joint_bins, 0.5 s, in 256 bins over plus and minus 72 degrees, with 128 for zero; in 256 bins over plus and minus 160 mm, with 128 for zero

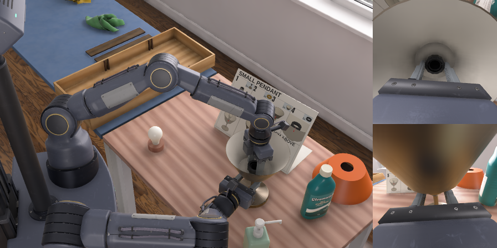R joints 15 84 23 88 135 54 -27, 632 43 103, 79 62 -3, 62 -79 0, 44. L joints -16 68 -2 49 -19 69 -148, 632 44 150, 0 0 -100, 14 -99 0, 49. Torso joints 502. Base. Camera 210 -896 1323, 15 70 -70, 98 -21 0

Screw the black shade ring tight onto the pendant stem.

128 128 128 128 128 128 128 79 130 128 132 127 124 129 107 143 128 128 128 128
